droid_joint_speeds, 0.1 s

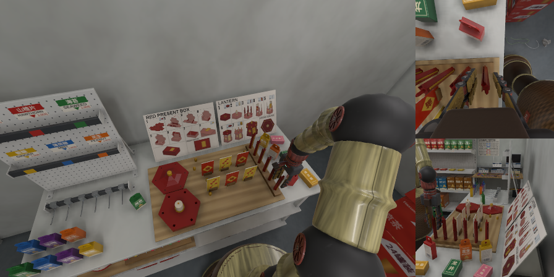R joints 29 11 34 103 0 31 50, 455 -233 124, 0 0 -100, -98 -19 0, 42. Torso joints 256. Camera 55 180 945, 66 -7 -75, -11 -99 0

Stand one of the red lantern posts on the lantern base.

[0.00, 0.00, 0.00, 0.00, 0.00, 0.00, 0.00, 0.94, 0.000]
